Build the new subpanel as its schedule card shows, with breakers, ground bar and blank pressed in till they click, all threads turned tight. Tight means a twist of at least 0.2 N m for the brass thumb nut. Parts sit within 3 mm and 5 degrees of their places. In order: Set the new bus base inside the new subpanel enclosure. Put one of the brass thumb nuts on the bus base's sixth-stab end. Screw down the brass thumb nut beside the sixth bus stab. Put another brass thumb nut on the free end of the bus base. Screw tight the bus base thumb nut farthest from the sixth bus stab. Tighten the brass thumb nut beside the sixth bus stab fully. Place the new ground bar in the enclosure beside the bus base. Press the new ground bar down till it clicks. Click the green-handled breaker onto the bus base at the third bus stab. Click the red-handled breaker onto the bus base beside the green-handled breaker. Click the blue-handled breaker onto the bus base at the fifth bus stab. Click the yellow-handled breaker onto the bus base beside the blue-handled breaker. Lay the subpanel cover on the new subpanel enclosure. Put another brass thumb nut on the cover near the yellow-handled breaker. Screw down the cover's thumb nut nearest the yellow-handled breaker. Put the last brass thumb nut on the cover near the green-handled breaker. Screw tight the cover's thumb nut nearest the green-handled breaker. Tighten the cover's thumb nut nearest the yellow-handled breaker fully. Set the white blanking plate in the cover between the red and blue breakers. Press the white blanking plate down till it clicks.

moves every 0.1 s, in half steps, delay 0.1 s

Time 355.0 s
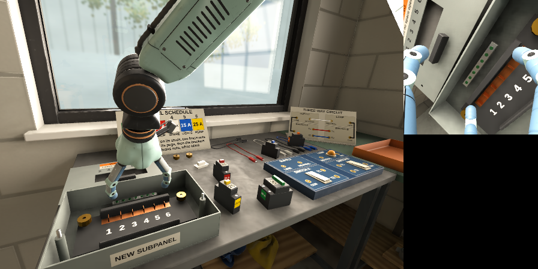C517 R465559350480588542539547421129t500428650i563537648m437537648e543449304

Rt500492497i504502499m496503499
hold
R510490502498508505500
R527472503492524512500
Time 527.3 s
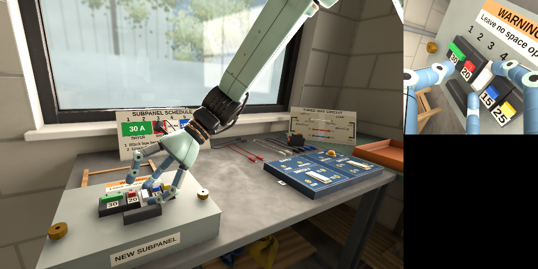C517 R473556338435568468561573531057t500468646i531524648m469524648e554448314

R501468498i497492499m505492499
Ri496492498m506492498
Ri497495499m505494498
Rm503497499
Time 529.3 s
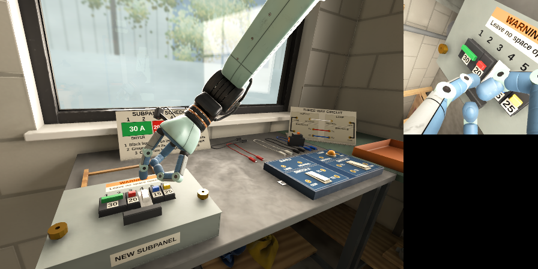C517 R473549337435569468561573531011t500505645i515508610m484509610e557446311

R500502500502500496500t500496501i501501498
R500518500511500476500
R497532501520500456500
R497538501521502459500
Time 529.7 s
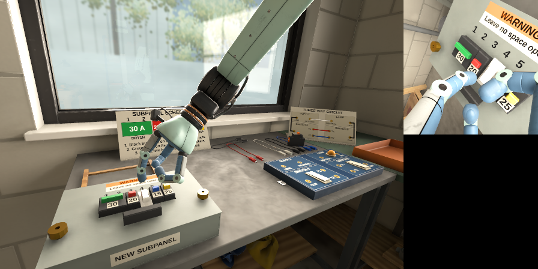C517 R473552338443577472569563534009t500500646i516510608m483510609e556446310

R498540504515502472500
R499536502507502485500
R500532500
R501534498501500498500
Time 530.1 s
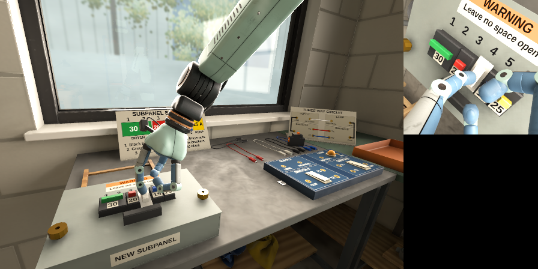C517 R473559338458588480579547538010t500499647i516510608m484510609e552447310

R499544497
R499546497
Rt500502501
Rt500502501
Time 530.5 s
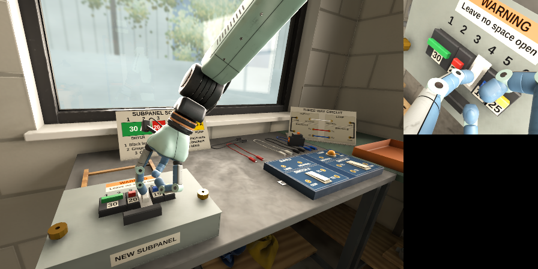C517 R474559339456588480579548539012t500496647i516510608m484510609e552447310

hold
R495540496t500503501
R495520496t500504501
R495494496t500505501
R500462500t500508498
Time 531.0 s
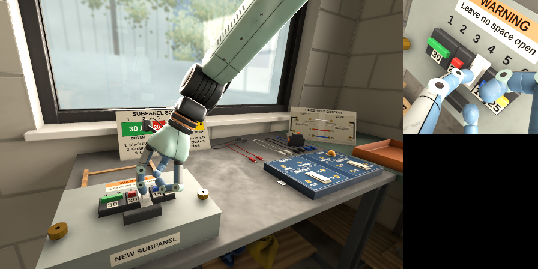C517 R474559339457588480579548538012t500496648i516510608m484510609e552447310

R507432503t500505498
R514432504t500500499
R511450505
R505474504t500497500
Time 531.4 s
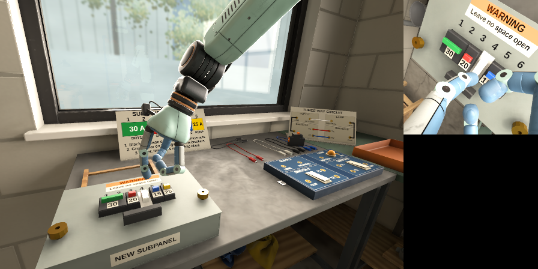C517 R475548339458589480580547539011t500503646i516510608m484510609e558444306

hold
R500500500
R500500500
hold
Rt500488505i503502511m497502511
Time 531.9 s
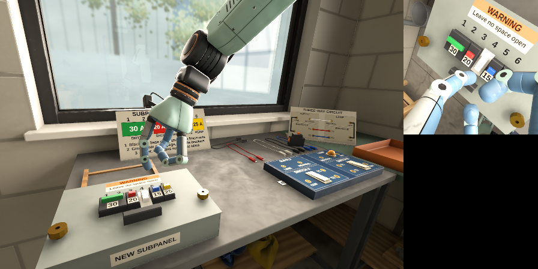C517 R475544340458589480580546539009t500500647i516510608m484510609e559443305

Rt500467509i518510531m483510531
Rt500438504i540523537m460523537
Rt500434496i548527525m452528525
Ri534519508m466520508
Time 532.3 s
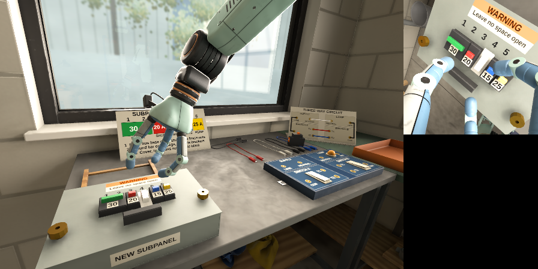C517 R475544340458589480580546539082t500452655i543525645m457525645e559443305

Rt500478494
Rt500492496i508504498m493504498
Rt500497498i505503499
R500494500502500501500t500498499
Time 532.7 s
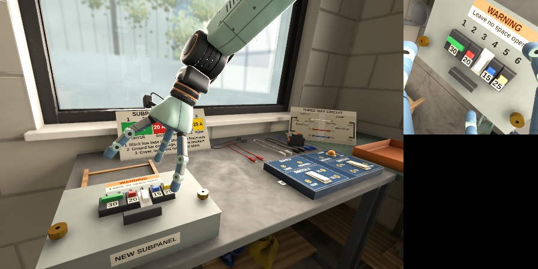C517 R476544340458589480580546539142t500419647i569540647m431540647e559443305

R495470502508502501500t500499500
R487444505516504503500
R473438512537508506500
R459444519555514509500
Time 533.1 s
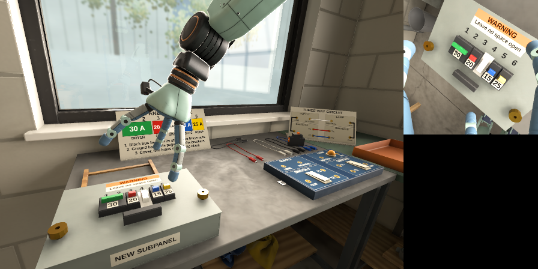C517 R473536341456589489580544541142t500417647i571541646m430541646e562442301

R454452519559514511500
R462464516548512510500
R474478510529506509500
hold
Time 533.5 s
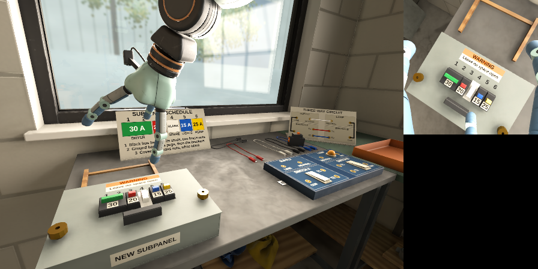C517 R464527345451583526581533549142t500418647i571541647m429541646e568439296

hold
R502500501
hold
hold
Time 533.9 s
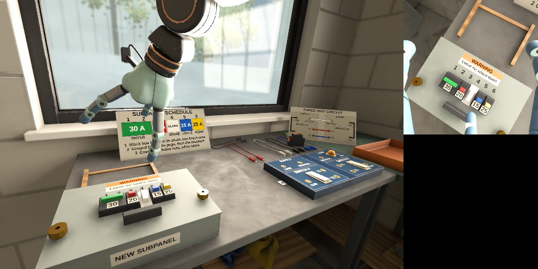C517 R464526346450582528581533549142t500418647i571541647m429541646e568439295

hold
hold
hold
hold
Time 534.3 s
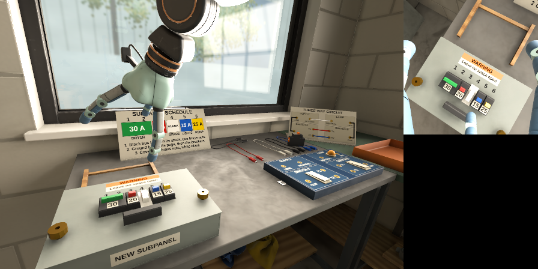C517 R464526346450582528581533549142t500418647i571541647m429541646e568439295

done
